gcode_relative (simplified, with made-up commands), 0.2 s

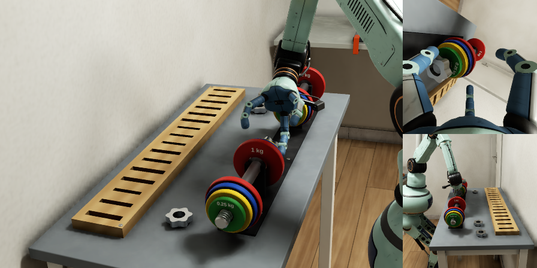R 287 -119 132, -7 92 -40, 16 40 90, 111, tips 0 -70 145, 53 30 147, -53 31 147. Base. Camera 1 927 635, 36 -83 -42, -93 -37 -6

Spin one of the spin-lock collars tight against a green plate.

G91 G1 X12.2 Y1.0 Z20.3 A0.0 B0.0 C0.0 S104.7
M100 (thumb) 0.0 3.5 0.1
